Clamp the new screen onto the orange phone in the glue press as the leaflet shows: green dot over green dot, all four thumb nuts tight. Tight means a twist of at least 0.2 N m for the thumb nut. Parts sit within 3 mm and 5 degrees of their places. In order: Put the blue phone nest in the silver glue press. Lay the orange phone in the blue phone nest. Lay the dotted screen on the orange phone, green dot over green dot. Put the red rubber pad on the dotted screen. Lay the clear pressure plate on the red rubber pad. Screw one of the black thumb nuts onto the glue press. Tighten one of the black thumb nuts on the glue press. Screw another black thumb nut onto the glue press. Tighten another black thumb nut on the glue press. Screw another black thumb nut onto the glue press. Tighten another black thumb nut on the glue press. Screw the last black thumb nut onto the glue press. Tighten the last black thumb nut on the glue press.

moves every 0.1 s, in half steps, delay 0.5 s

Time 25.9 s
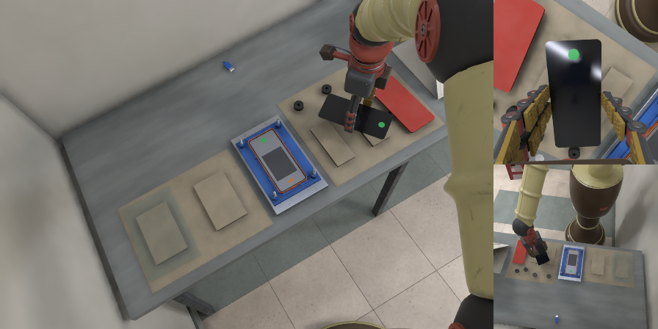C564 R534702370500600500458500409070e535558295

R448496475498404502500
R449496476500404502500
R447496477500404500500
R446496475500404500500
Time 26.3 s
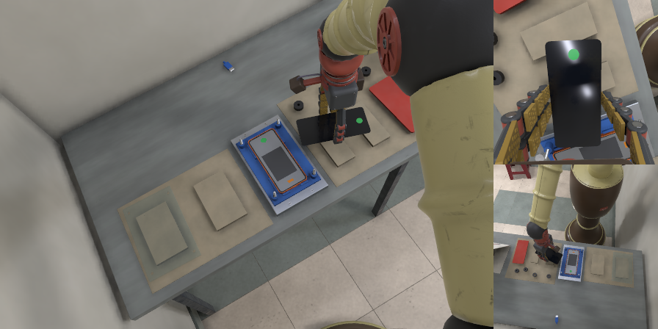C564 R521702364500600501524500403070e528556292

R444498473500404500500
R440498472500406502500
R438504472498412502500
R440514474498422502500
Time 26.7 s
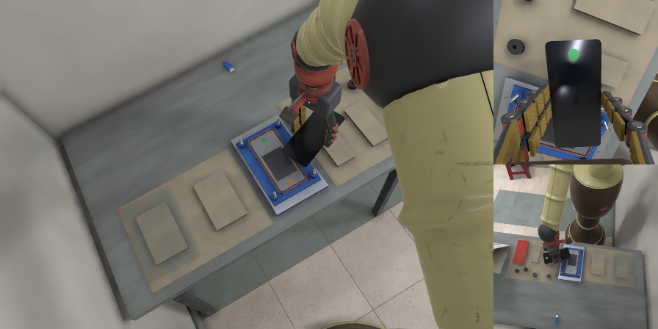C564 R509702359500600500583500444070e522554290

R461524483500452502500
R487530492
R501518496
hold
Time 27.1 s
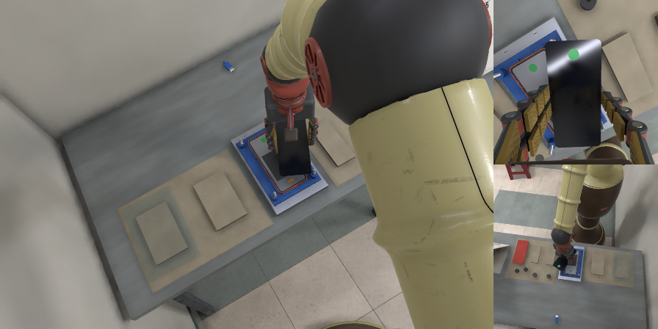C564 R497702354500600501599500512070e515553287

hold
R501496496
hold
R502504498
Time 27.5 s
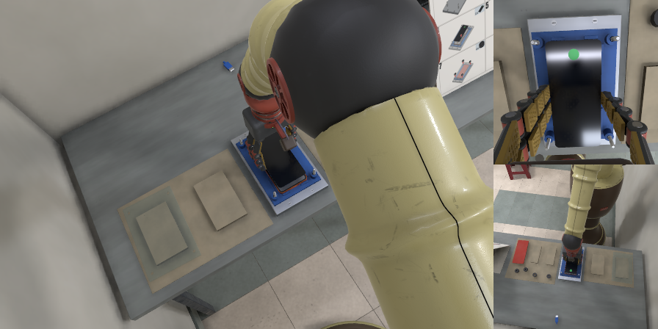C564 R488707351500600500588500548070e510557288

R502510498
R502512498
R500510498
R500506498
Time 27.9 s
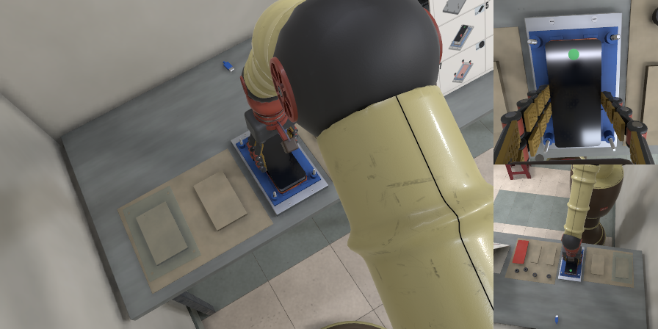C564 R488708351499600500588500547070e510557288

R499502496
R502498498
R502498498
hold
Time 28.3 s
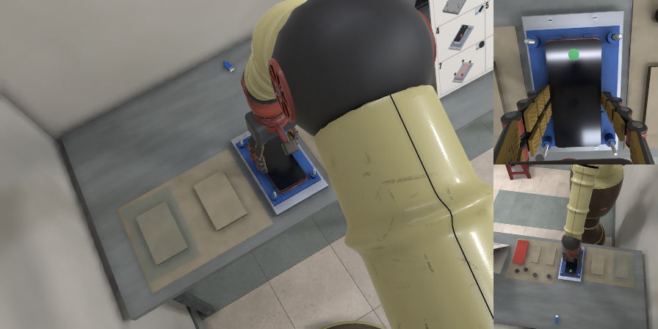C564 R488710351500600500588500547070e510559289

R500498498500498500500
hold
hold
R499496496500500498514
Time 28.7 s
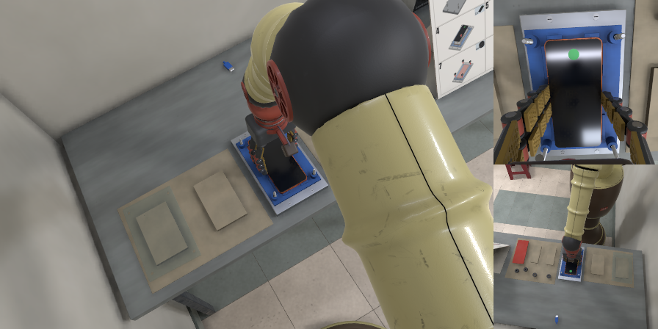C564 R488712351500600500588500547070e510559289

R499496496500500498508
hold
hold
R502498498
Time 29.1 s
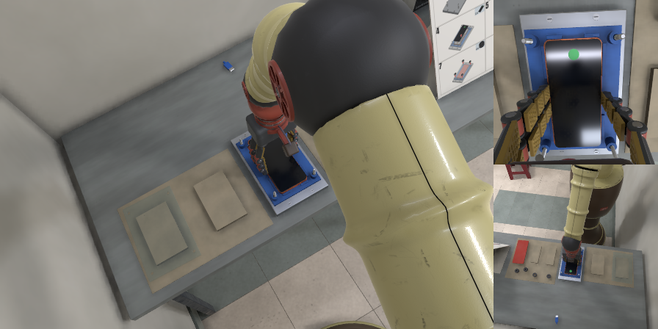C564 R488712351499600500588500548070e510560290

hold
Re496496513
hold
hold
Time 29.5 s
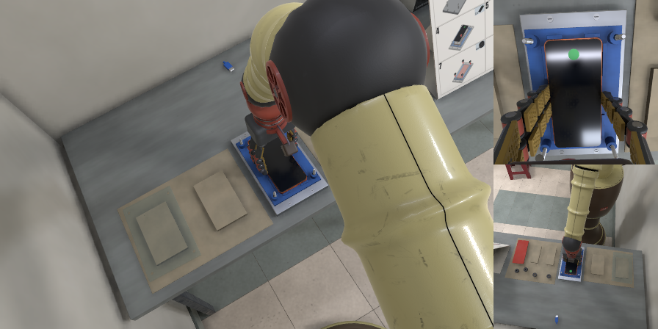C564 R488712351500600500588500548070e509560290

hold
hold
R501476496500500500504
R506458499
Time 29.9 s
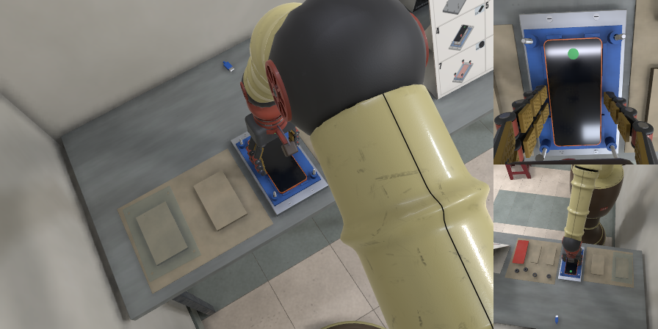C564 R488712351500600500588500548078e509559290

R528450511
R555458519
R577472532500500502503
R588490537500498500497
